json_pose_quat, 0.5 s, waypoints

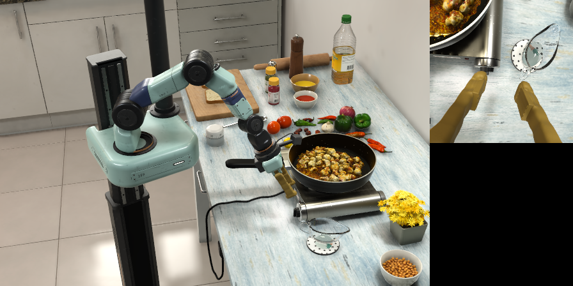R 283 348 143, 27 37 -89, 88 -47 6, 39. Camera 1400 -407 1173, -75 36 -55, 46 89 -4
{"arm": {"position": [0.283, 0.348, 0.143], "rotation": [0.093, -0.830, -0.505, -0.217], "gripper": 0.039}}

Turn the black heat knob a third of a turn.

{"arm": {"position": [0.256, 0.352, 0.083], "rotation": [-0.082, -0.766, -0.590, -0.241]}}
